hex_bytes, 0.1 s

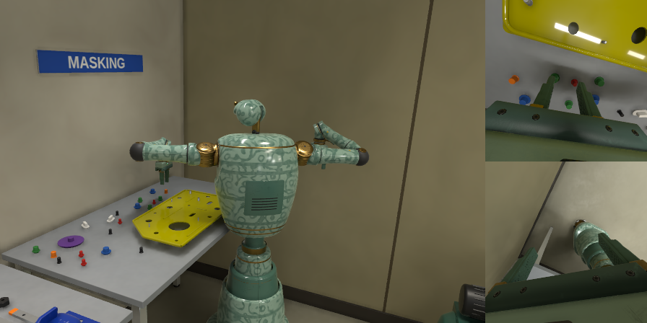R 452 553 2056, 0 100 -1, 37 -1 -93, 110. L -419 662 1985, 1 100 -1, -33 0 -94, 40. Base. Camera 794, 1 26 97, 100 -3 0

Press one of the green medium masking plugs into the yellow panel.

80080080080080080000070783E86C7FD7FF767A3A800800800
